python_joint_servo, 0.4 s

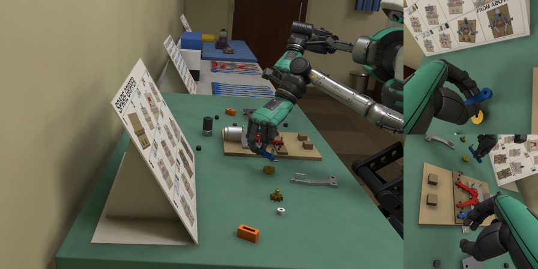R joints 102 52 -78 121 91 -65 9, 451 -50 131, 0 -1 -100, 49 87 -1, 22, tips 15 29 124, 24 65 125, 6 65 125, -10 41 66, -22 39 60. L joints 74 53 -56 106 40 -98 76, 582 278 65, 1 -1 -100, -80 -60 0, 9, tips 15 -33 124, 24 -58 125, 7 -58 125, -10 -42 56, -22 -42 51. Torso joints 181. Base. Camera 746 1239 446, -1 -94 -35, -100 -1 5
right.servo_j([1.788, 0.913, -1.353, 2.103, 1.593, -1.137, 0.155])
right.gripper.move(0.022)
right.move_thumb(0.015, 0.029, 0.124)
right.move_index(0.024, 0.065, 0.125)
right.move_middle(0.006, 0.065, 0.125)
right.move_ring(-0.010, 0.041, 0.066)
right.move_little(-0.022, 0.039, 0.060)
left.servo_j([1.297, 0.927, -0.969, 1.857, 0.703, -1.711, 1.323])
left.gripper.move(0.009)
left.move_thumb(0.015, -0.033, 0.124)
left.move_index(0.024, -0.058, 0.125)
left.move_middle(0.007, -0.058, 0.125)
left.move_ring(-0.010, -0.042, 0.056)
left.move_little(-0.022, -0.042, 0.051)
torso.move(0.181)
base.move(0.000, 0.000, 0.000)

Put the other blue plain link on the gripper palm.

right.servo_j([1.790, 0.915, -1.351, 2.106, 1.594, -1.138, 0.157])
right.move_thumb(0.015, 0.028, 0.124)
right.move_middle(0.006, 0.066, 0.125)
right.move_little(-0.021, 0.039, 0.060)
left.servo_j([1.570, 0.695, -1.298, 1.804, 0.839, -2.018, 1.905])
left.gripper.move(0.000)
left.move_thumb(0.017, -0.046, 0.121)
left.move_index(0.023, -0.052, 0.123)
left.move_middle(0.006, -0.053, 0.123)
left.move_ring(-0.011, -0.042, 0.056)
left.move_little(-0.021, -0.041, 0.052)
